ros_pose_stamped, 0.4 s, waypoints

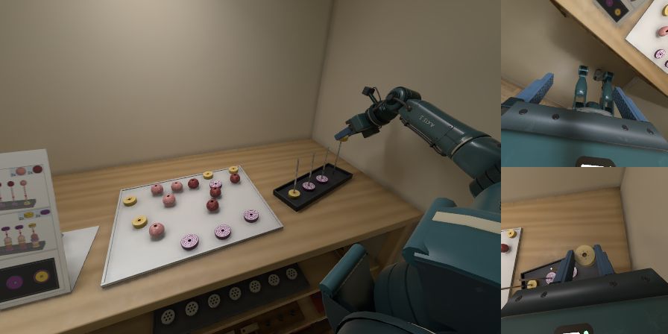R 400 -749 172, 69 -16 -71, -21 -98 1, 36. L 376 181 323, 0 0 -100, 0 -100 0, 110. Base. Head -41 31. Camera 98 -59 452, 65 -56 -51, -66 -76 0
right_pose: {position: {x: 0.3999, y: -0.7495, z: 0.1724}, orientation: {x: 0.919, y: -0.098, z: 0.380, w: 0.046}}
right_gripper: {position: 0.0363}
left_pose: {position: {x: 0.3758, y: 0.1809, z: 0.3232}, orientation: {x: -1.000, y: -0.001, z: 0.000, w: 0.000}}
left_gripper: {position: 0.1100}
base: {forward: 0.0000, left: 0.0000, turn_left: 0.000}
head: {pan: -0.715, tilt: 0.540}

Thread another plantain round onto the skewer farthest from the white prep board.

right_pose: {position: {x: 0.4011, y: -0.7497, z: 0.1493}, orientation: {x: 0.918, y: -0.098, z: 0.381, w: 0.046}}
right_gripper: {position: 0.0287}
left_pose: {position: {x: 0.3754, y: 0.1807, z: 0.3235}, orientation: {x: -1.000, y: -0.001, z: 0.000, w: 0.000}}
base: {forward: 0.0000, left: 0.0001, turn_left: 0.000}
head: {pan: -0.714, tilt: 0.540}
